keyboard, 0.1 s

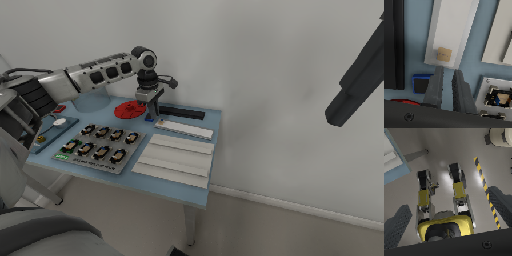R 184 74 81, 0 100 0, 91 0 -42, 110. L -145 354 471, 0 100 -1, -31 -1 -95, 14. Base. Head 25 42. Camera 408, 0 67 74, 100 0 0

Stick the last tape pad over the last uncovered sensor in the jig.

L> d6 f3 w3
